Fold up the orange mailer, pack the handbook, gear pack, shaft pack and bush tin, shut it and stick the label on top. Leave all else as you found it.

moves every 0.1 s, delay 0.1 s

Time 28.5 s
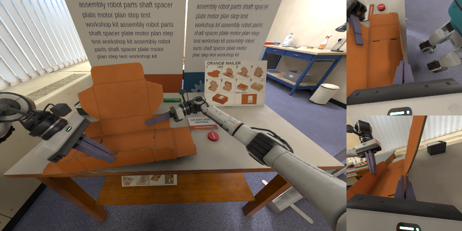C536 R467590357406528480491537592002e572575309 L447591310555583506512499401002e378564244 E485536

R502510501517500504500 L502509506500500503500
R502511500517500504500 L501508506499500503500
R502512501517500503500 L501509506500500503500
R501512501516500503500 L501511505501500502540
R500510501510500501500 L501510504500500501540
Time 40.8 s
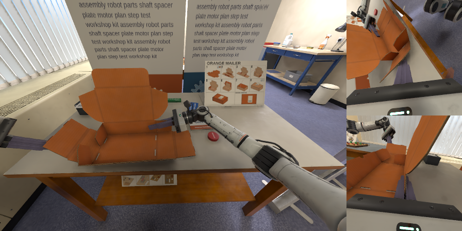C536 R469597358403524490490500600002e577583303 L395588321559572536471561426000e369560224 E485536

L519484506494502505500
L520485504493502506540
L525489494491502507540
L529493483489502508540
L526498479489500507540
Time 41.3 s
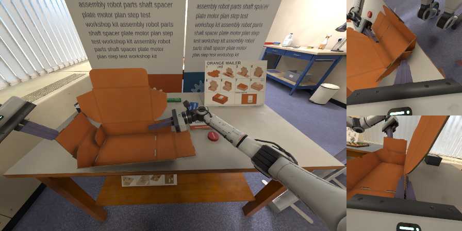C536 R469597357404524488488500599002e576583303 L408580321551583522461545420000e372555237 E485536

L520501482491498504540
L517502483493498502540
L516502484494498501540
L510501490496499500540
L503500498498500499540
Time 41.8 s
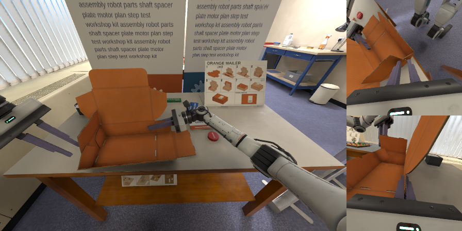C536 R469597357403523488488500599002e576583303 L418580311544589511461530413034e372554238 E485536

L501500501500500499540
R499506499 L501500502500500500540
L501500502500501500540
L501500503500501499521
hold
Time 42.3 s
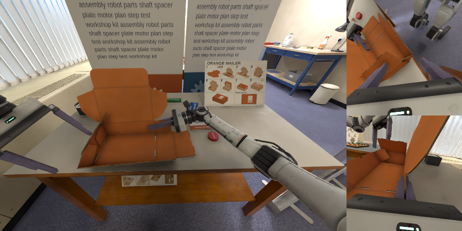C536 R468597358403523489489500599002e576583303 L418580310544589510461529413122e372554238 E485536

L501501502501499501500
L504503500506497505500
L506505499510495509500
L508506497511494510500
L509506497511494510500
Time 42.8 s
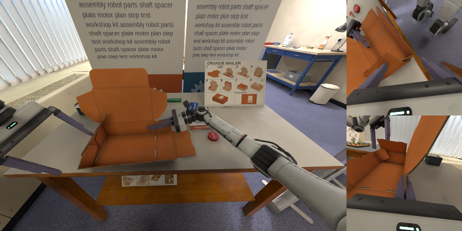C536 R469597358403523488488500599002e576583303 L420581310534591522464535413122e371554235 E485536

L508506497511495511500
L509506498510495510500
L515509499506496505500
L519512502502497502464
L512508511501498500500
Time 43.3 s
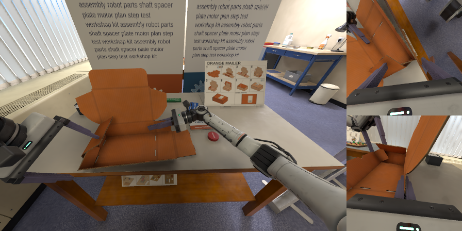C536 R468597357404524488488500599002e575583303 L426585309516590541467544416122e369554229 E485536

L503502520501500499500
L495501523502504499500
L493501523503507499500
L495500514502505499500
L498500506
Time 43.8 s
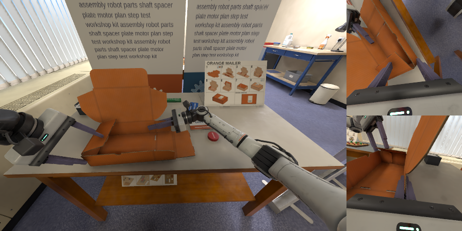C536 R468597358403524490490500599002e576583303 L427586318520588544464548420086e371556234 E485536

hold
hold
L501504503494502504497
L501507503487504507500
L501509504485504508500
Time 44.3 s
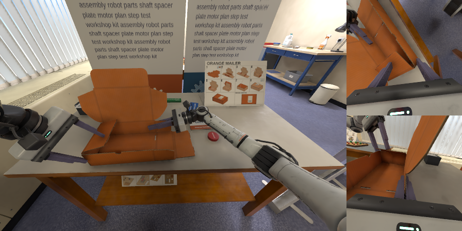C536 R469597358403524491490500600002e577583303 L427587319519590540461544419086e372556238 E485536

L501509503485504507500
L502511502485505508500e517488531
L502515500485505509488e515483526
L500520498486503508500e512485519
L499525497489501506494e510492514
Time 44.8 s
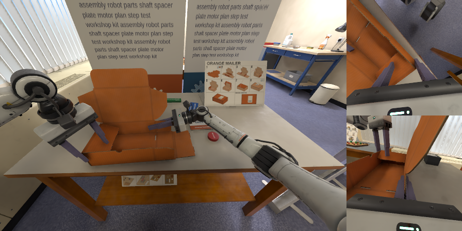C536 R469597358403524491490500600002e576583303 L427593319504600508449509414072e381550255 E485536

L497524496493500503500e504500505
L497518497498501501513
L491509500504505501500
L487504503508511501500
L488502508510513502489
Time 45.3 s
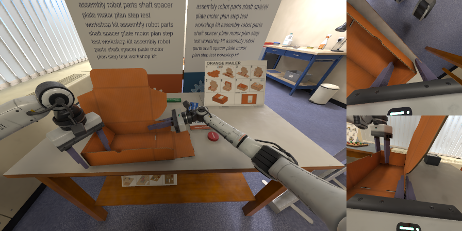C536 R468597358403524490490500600002e576583303 L425601318499600504443503418080e383549257 E485536

L492500512511513504500
L495500514511513505500
L495501514511513505500
L495501513512512504500
L495501513512512504500
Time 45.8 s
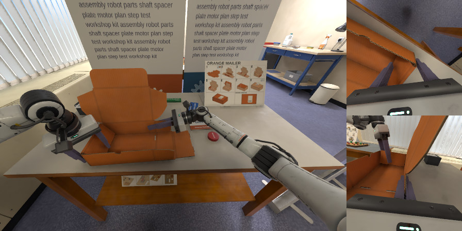C536 R468597358403524490490500600002e576583303 L421601325496597526423513437079e378550251 E485536

L496499512510511505476
L497498512509509506500
L496498512510508507500
L497498512510508506500
L497498512509508506500
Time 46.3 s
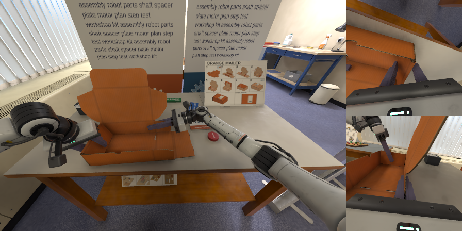C536 R468597358403524490490500600002e576583303 L420600331493589545411515457046e375551245 E485536

L497499512509508506500
L497499512510508506500
L498498512510508506484
L499499512509507507500
L500500513510506507500
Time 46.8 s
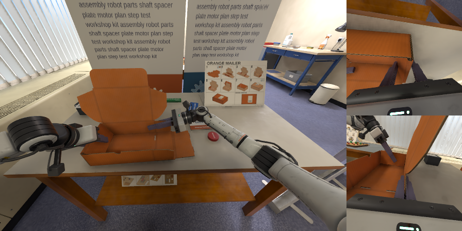C536 R468597358403524491490500600002e576583303 L419599337492578562404511474046e373552241 E485536

L500500513510505507500
L499501513510505506500
L500501514510505506500
L500502512510504507500
L498503508
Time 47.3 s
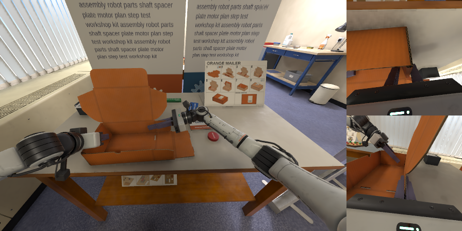C536 R468597358403524491491499600002e576583303 L419599344491564576401502486030e373555239 E485536

L496504503502500501490
L495504501500499501490
L495503500499499501490
hold
L494503500499498501490
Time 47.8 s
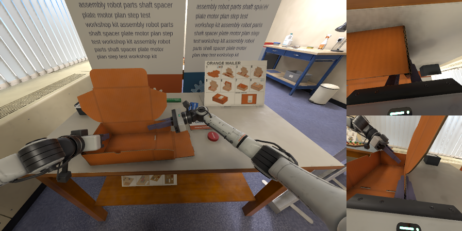C536 R468597358403523491490499600002e576583303 L419599345493560580401502490024e372557237 E485536

L495503501499497502490
L496503501499497502490
L497504501498497502491
L498504501498497502492
L499504501498498502493
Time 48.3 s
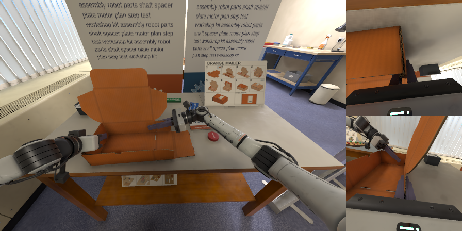C536 R468597358403524491490499600002e576583303 L417599345493560580401502489012e372557236 E485536

L500504501498498502494
L501504502498497501495
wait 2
L501508502
L501513502
L501517502
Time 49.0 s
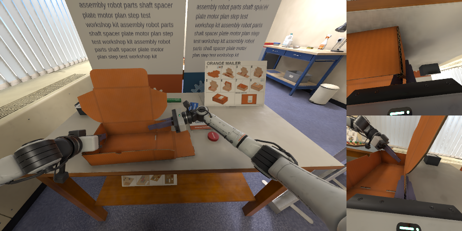C536 R468597359403524491490499600002e576583303 L417599345492560580400500490009e372557236 E485536

L501522501
L501526501
L501529501498497500510
hold
L500529501
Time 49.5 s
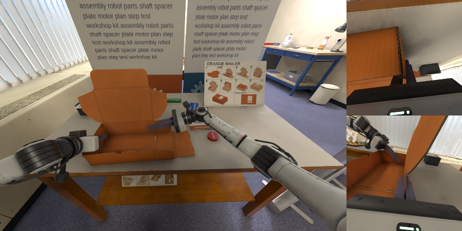C536 R468597359403524491490499600002e576584304 L417599346492560580400500490009e371557237 E485536

hold
hold
hold
hold
hold
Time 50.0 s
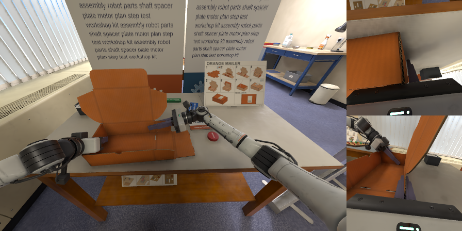C536 R468597358403524490490499599002e576583303 L417603344492564577401500490019e372557237 E485536

L500495503502497500525
L500477499499497500500
L501468493494498500500
L504475484487499499500
L504480481484499498500
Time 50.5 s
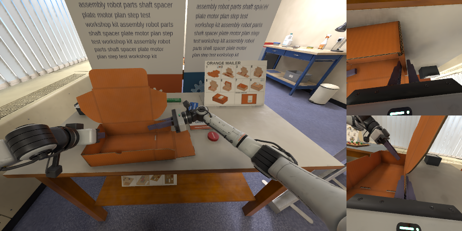C536 R468597358403524490489499599002e576583303 L418594341491570570401500487027e372553239 E485536

L505482481483498496500
L506486485487494493500
L505491489490489491500
L503493491492486491500
L504493492492486491500
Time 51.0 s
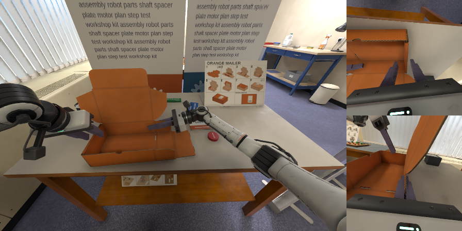C536 R468597358403524490489499599002e576583303 L420586333494586550404508475044e374545245 E485536

L504492493492487490500
L504493493492487490500
L504493492493486490500
L505494492493486490500
L505495492492487491500
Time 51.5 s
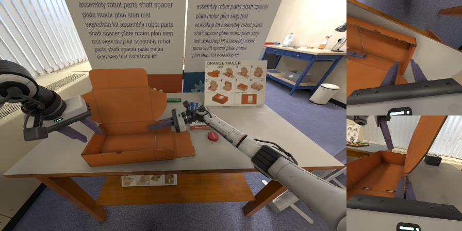C536 R468597358403524489489499599002e576583303 L423581328499593536417519448044e377542249 E485536

L506496493492487491500
L507497493493487490500
L506497492493487490500
L506498492492486491500
L508500492492486491500
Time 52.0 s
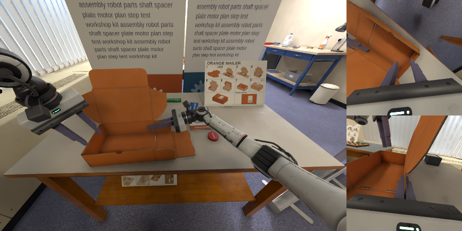C536 R468597358403524489489499599002e576583303 L426579324509597523437524426044e378542252 E485536

L508501493493487490500
L508501492492487490500e499499499
L508501492492487490500
L509501493493487490500
L508502493493486490500
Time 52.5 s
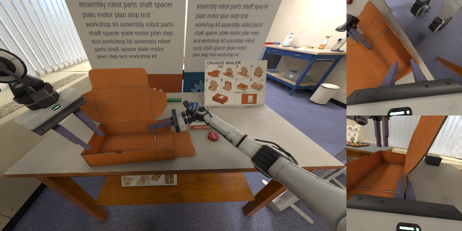C536 R468596358403524489489499599002e576583303 L431579319523596513463521409044e378542252 E485536

L508501492492486491500
L509501492492487491500
L509502492493487490500
L508502492493487490500
R500506499500500499540 L508501492492487490500
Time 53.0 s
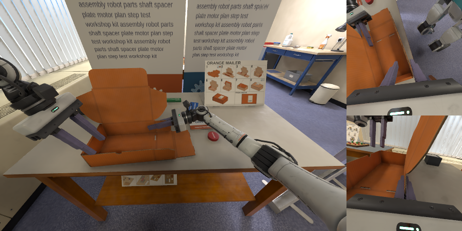C536 R468596358403524489489499599002e576583303 L436580315538592508492511401044e376545249 E485536

R500506499500500499540 L509501492492487490500
R500506499499499499540 L509503493493488491500
R500506499499499499540 L511512498496492494500
R500504500500500500540 L513521503
R500499500501500500538 L514525504
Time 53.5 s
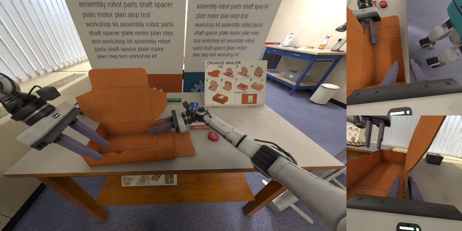C536 R468598357404524489488500599039e576583303 L441583312550586506513500401044e374548244 E485536

R502499500500500499540 L513526504
R511498502501500492540e511485505 L512525505
R522497503502499485540e519474509 L511521505500500500460
R527496502502499483540 L507512502500500500460
R527498501502500482500 L502504501501500500460
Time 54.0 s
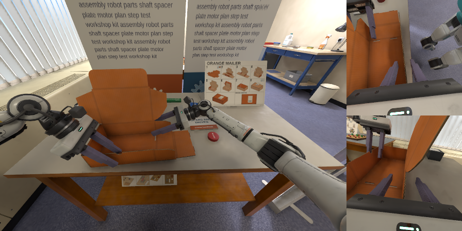C536 R475597358408538489488499599082e580578305 L448597314550586506513499401044e377554247 E485536

R525499500502500482500
R523501497502500482500 L500500500500500500467
R521503496502500482500
R520504494502499482500
R516507491502499482500 L499503500
